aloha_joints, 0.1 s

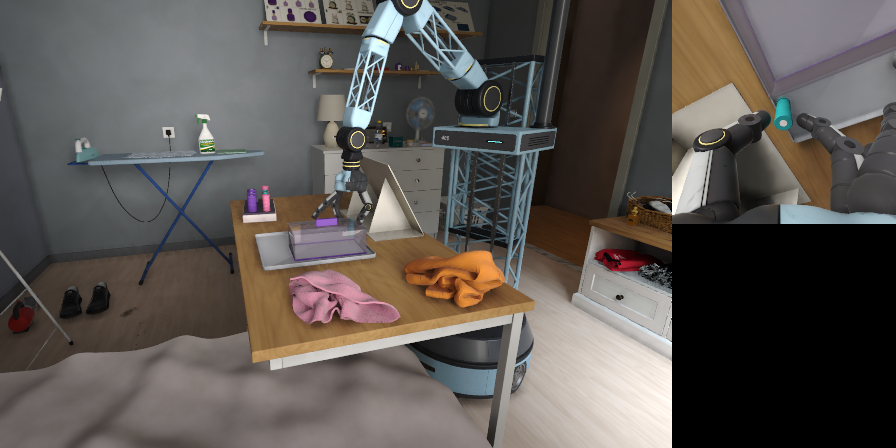R joints 12 48 0 116 0 16 38, 613 -122 830, 0 0 -100, 63 -77 0, 35, tips 0 -30 176, 30 125 157, 0 28 178, -30 125 157. Torso joints 592. Base. Camera 1487 837 1223, -61 -73 -30, -77 64 0
[0.209, 0.830, -0.008, 2.029, 0.006, 0.286, 0.666, 0.23, 0.000, -0.030, 0.176, 0.030, 0.125, 0.157, 0.000, 0.028, 0.178, -0.030, 0.125, 0.157, 0.592, 0.000, 0.000, 0.000]

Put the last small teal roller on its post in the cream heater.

[0.209, 0.830, -0.008, 2.029, 0.006, 0.286, 0.666, 0.13, 0.000, -0.022, 0.176, 0.030, 0.124, 0.157, 0.000, 0.019, 0.178, -0.030, 0.125, 0.157, 0.592, 0.000, 0.000, 0.000]
